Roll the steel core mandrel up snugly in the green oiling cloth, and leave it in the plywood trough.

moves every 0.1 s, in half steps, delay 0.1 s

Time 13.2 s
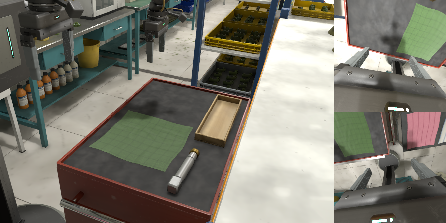C530 R440570409500600500468500405110e383500380 L496596509500600500468500405110e452518554

hold
B505500495
B518500483
B533499469
R510506490 L510506490 B542499461
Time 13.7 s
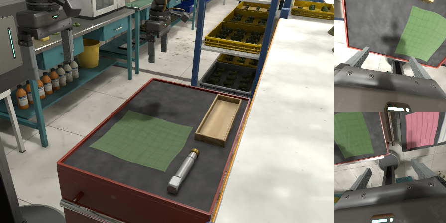C530 R441568404501600499464500407110e385500376 L501595501501600499464500407110e461518546

B540499463
B529499474
hold
R478488518 L480488518
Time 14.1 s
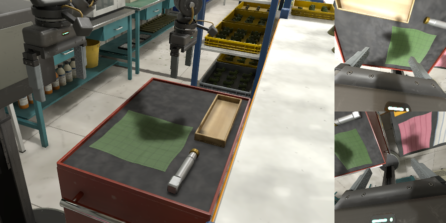C530 R452571387499600501457500410110e387500368 L519597479499600501457500410110e478518532

hold
hold
hold
hold
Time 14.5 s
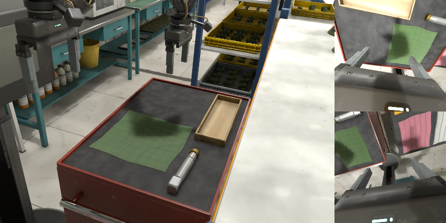C530 R444567394501600499457500410110e387500368 L512594485501600499457500410110e476518534

hold
hold
hold
hold
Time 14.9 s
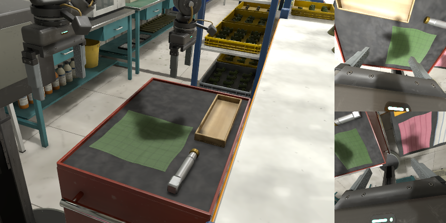C530 R450570390499600500457500410110e388500368 L517597482499600500457500410110e477518532

R482514514499480498460e498500496 L486502482500518496460
R490546515500460500460e502508487 L496520446502536495460
R497572515501442502460e509518479 L506540409503558494460
R495582521501430502460e516524475 L508546387504572491460
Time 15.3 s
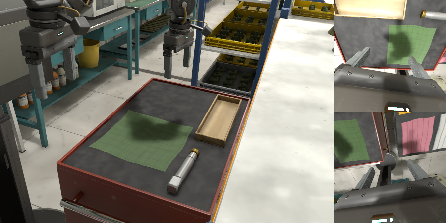C530 R446575394500600499474499403083e388501368 L514598477502600500443502418100e477519529

R486588530500422500460e523528479 L500550377505582488460
R479586536499420498463e528530485 L493546377502586487466e504532396
R478588539500418500500e533530489 L492546375502588487500e503544399
R483590536500416500500e538532495 L495548371502590487500e498550399
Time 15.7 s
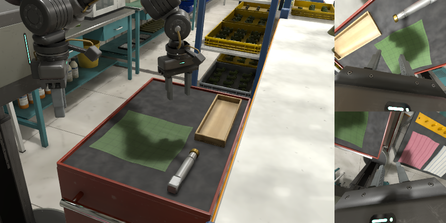C530 R443595400500600499535499406024e395508364 L514609449511599500405510470045e478525503

R488594533500416500500e543534500 L500552368502590487500
R486590530502420499500e545536503 L500554373502586487500e487554403
R485586531500424500500e548536509 L502562388503574489500e489564411
R484578529500432500500e547538511 L503570412502556492500e496574429
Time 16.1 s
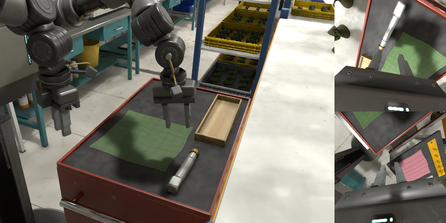C530 R441612406500600500576499435024e401513364 L514619426516599495404517523045e476532488

R490568524500452500500e540536508 L508570446499534494500
R496552514500474500500e530530505 L512560476498514496500
R498528505500488500500 L509536495
R498508501 L504512500
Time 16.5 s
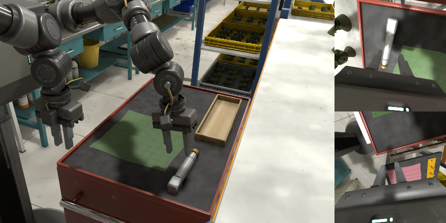C530 R439625410500600499592499462024e410521366 L516633416518598492412520543045e476546476

hold
hold
R500500500
hold
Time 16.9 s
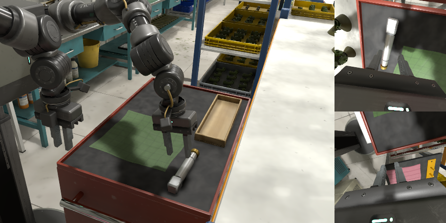C530 R439625410501600500592499462024e410521366 L516633416518598491412520542045e476547476

hold
R503500501 L503500501
hold
hold
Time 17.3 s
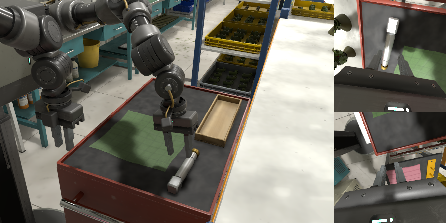C530 R439625410501600500592499462024e411521366 L516633416518598491412520542045e476547476

hold
L505514493
R500500500 L509530486e501540481
L509542486
L509544491
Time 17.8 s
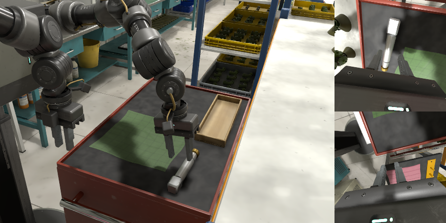C530 R439625410501600499592499462024e411521366 L517637415518598491411520542045e476553474

L509542495
L508536498500500500460
L504524498500500500460
L502512499500500500460
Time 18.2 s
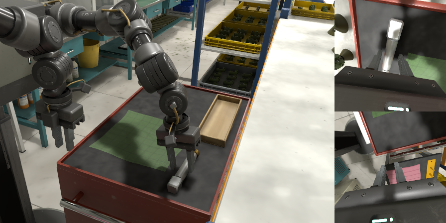C530 R439625410501600499592499462024e411521366 L519645414518598492411520542045e476559471

L500502500500500500460
L498500501500500500471
hold
hold
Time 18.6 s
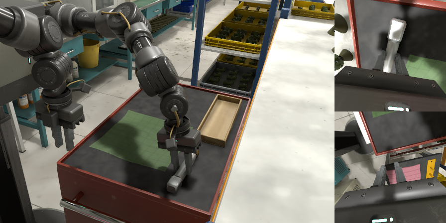C530 R439625410501600500592499462024e411521366 L519646414518598491411520542027e476559471

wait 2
L498478501
L496454505
L485434519
L467428540499498498500
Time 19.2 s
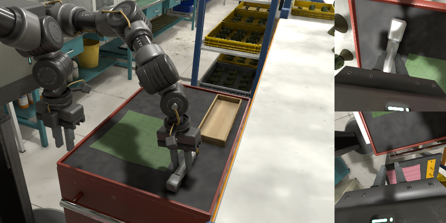C530 R440625410500600500592499462024e411521366 L519643414517598492411519542027e476557472

L447448567
L434474585500498500500
L427494593500498500500
L429496592500496500500
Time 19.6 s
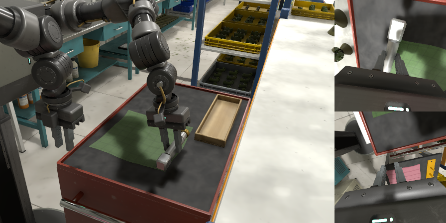C530 R439625410501600500592499462024e411521366 L508634428518598492411520541027e484544492

L426496591
L426496591501498502500
L432498584499498503500e511488567
L440506575e507494551
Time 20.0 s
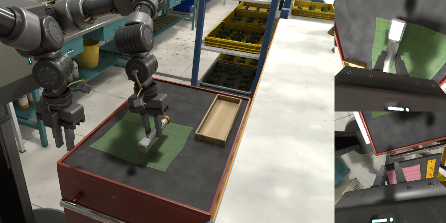C530 R440625410500600500592499462024e411521366 L496634444519598492410520540027e488542505

L459520551500498500500e506506528
L477528526e506516508
L492520506e504512498
Le502504499
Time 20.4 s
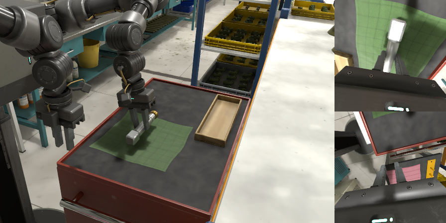C530 R440625410501600499592499462024e411521366 L487639455518598492410520538027e490544512

hold
L496494502
hold
L498500501
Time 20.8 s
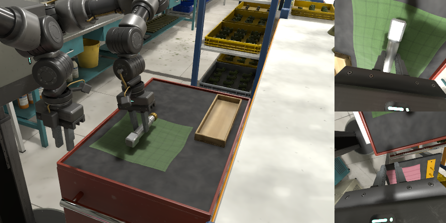C530 R440625410501600500592499462024e411521366 L487640455518598492410520538027e490545512

L500510500
L498520501
L498522501
L498516501
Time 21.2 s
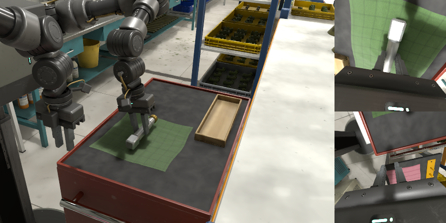C530 R440625410501600500592499462024e411521366 L487644455518598492410520538027e491548512

L497508499
L496502500
L496502500
L498502501
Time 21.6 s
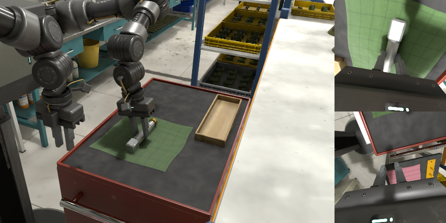C530 R439625410501600499592499462024e411521366 L487646455519598492410520538027e491549511

hold
hold
R505504513 L500504500501500502515
R510510531 L498498501
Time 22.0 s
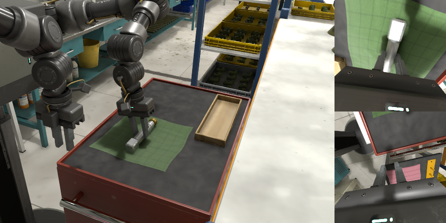C530 R439625410501600499592499462024e411521366 L487646455519598492410521538027e491549511

R516516546 L495480503e493480499
R520520555 L491458509e490462510
R520522562 L484450529502500504500e491458530
R519522565 L476456556504500507500e495466555
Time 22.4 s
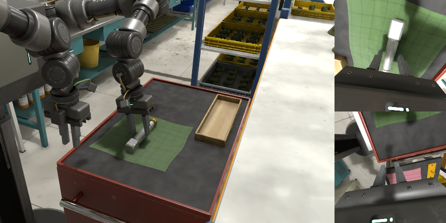C530 R443629419500600499592499462024e419525376 L486640456518598492410520538042e490543514

R521524568 L469474587506500511500e499480575
R523526569 L468492610505500513482e500490598
R521528566 L468502619506500515500e500502606
R521528561 L466504620506500515500e495508609
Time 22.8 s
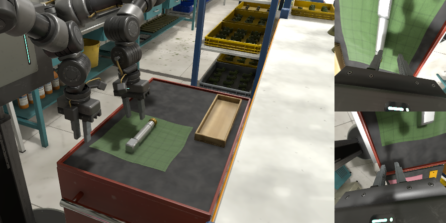C530 R447634433500600499592499462024e426529388 L480636474511599495409512539033e489541532

R518530551 L468510610508500514500e492514600
R513532541 L470518593507500512500
R509534525 L482532560505500509500
R504532512 L493538529
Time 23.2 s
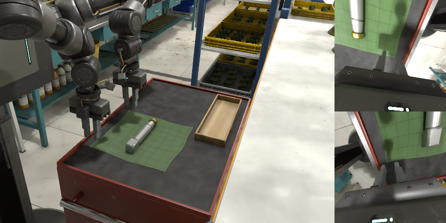C530 R450640443500600499592499462024e431536397 L473639495502600499408502539024e488545549

R504520503 L499528507
hold
hold
R496498500
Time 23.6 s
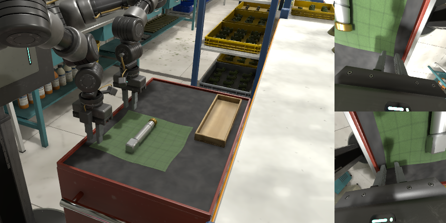C530 R451644444500600499592499462024e432538397 L473643497501600500408501539024e489548550

L498500501
R500506500 L500506500
R502516499 L500518500
R500522500 L500522500
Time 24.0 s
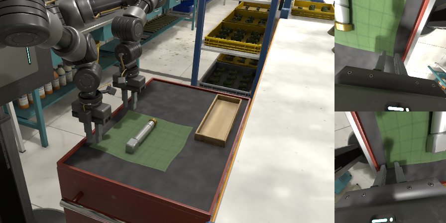C530 R451644444501600499592499462024e432539397 L473644497501600500408501539024e489549549

R498520501 L500522500
R498516501 L500516500
R500512500e502504504 L500514500
R499510498e502502504 L500508500
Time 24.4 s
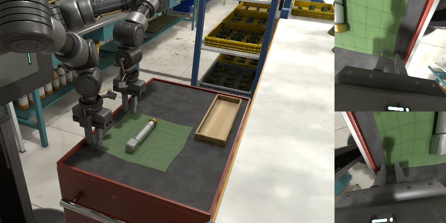C530 R451648444501600499592499462024e433541398 L473648497501600500408501539024e490552549

R501508497 L502506499
R504508498500502500490 L504506498501500502490
R505508497501502502490 L505506497501500502490
R509508495501500502490 L508506498500500500490
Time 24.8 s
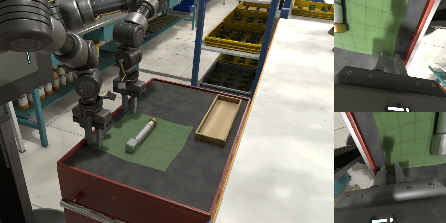C530 R451648444501600499592499461024e433541398 L473648497501600500408501539024e490552548

R509508495501500502491 L508506498500500500493
R507508496500500500493 L510506497500500500493
R505508497 L510506497500500500493
R506508494
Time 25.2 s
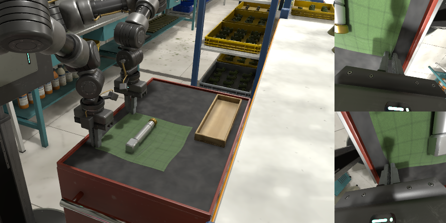C530 R452648444501600500592499461004e433541398 L475648496501600500408501539005e490552548

R506508494501500502495 L506506499
L506506499
hold
hold
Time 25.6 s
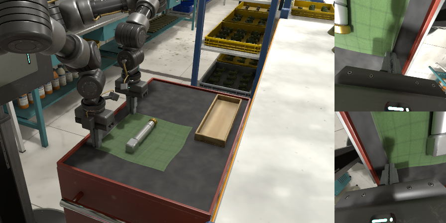C530 R453648443501600500592499461002e433541397 L475648496501600500408501539005e490552548

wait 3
R516484492 L517482493
R531460486 L532458488
R546438480 L548438479500500500495e486454503
R555432475 L557432474e486454496
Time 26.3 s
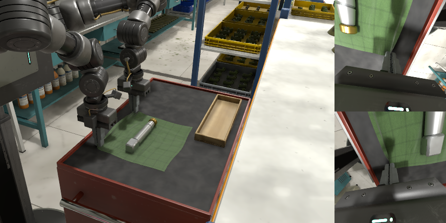C530 R456645442501600500592499461001e432539396 L478645495501600500408501539004e490549549

R568440470 L572440469500500500500e491464487
R581456466 L584458462e499478473
R587488463 L590492461e508498464
R585518464e521540514 L588520465e514514454
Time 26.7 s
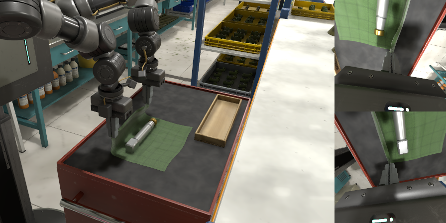C530 R471632435501600500592500461001e430534397 L494632488500600500408501539002e488542544

R570544470e528564510 L573544470e518528457
R553554476e529572507 L557552474
R531558486e522564504 L534558484
R517552493e516554500 L519554492
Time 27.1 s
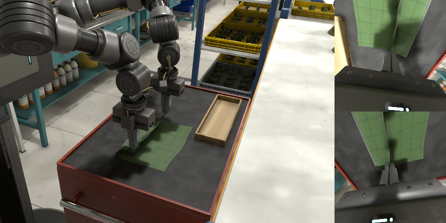C530 R485641430500600500592500461001e435547399 L509641482500600500408500539002e492548536

R508532498e511538499 L508536498
R505514497499500498518e506522499 L504514498499500498518
R504500495e503508501 L504498498
R504496495 L505494497500500500500
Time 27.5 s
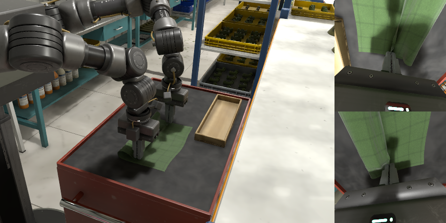C530 R487646429501600500592499461001e437552399 L510647482501600500408501539002e492551535

R505486497 L507484496
R505474497 L505474497
R500458500 L499462498
R489446497 L491456496498500496530
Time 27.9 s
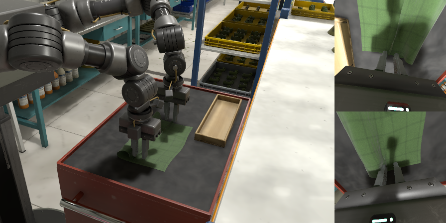C530 R488643428501600500592499461019e436549399 L512643481501600500408501539020e492549534

R465440480 L474460482496500488500
R440438460 L457470466492500481500
R418444444 L442482451489500474500
R404450435e445442400 L433486443487500471500e495478473
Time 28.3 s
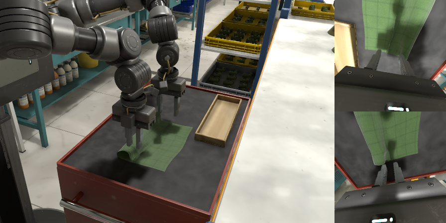C530 R480631424501600500592498461019e430539386 L506636477510599496409511539050e490545535

R398454432e439446403 L430492442486500469500
R400456436e433452409 L435498446486500469500
R405458437 L440504451487500471500
R415464443 L448510458490500476500
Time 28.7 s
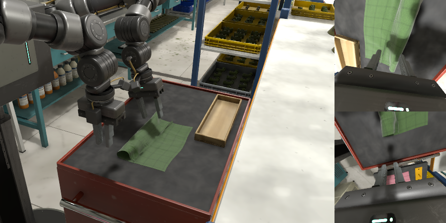C530 R462623412502600500592498461019e420531371 L494635466529595487413532537050e490541527

R433470454 L465520469494500485500
R450478466 L483530484498500492500
R473488483 L495524496
R492496498499500503500
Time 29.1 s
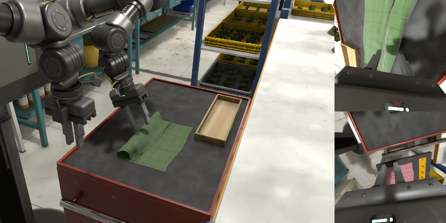C530 R447616401502600500592498461019e407525357 L486639459541590483418544535050e489543511

hold
hold
hold
hold
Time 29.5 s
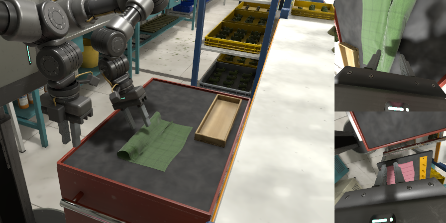C530 R447616402501600500592499461019e408525358 L486640460541590483418544535050e489544511

R499500498
R497500499 L498498501
hold
L497500499
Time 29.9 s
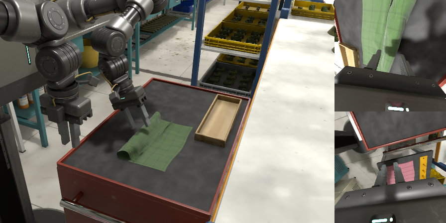C530 R447616401501600500592499461019e407525357 L486639460541590483418544535050e489543511

hold
hold
hold
L504510500
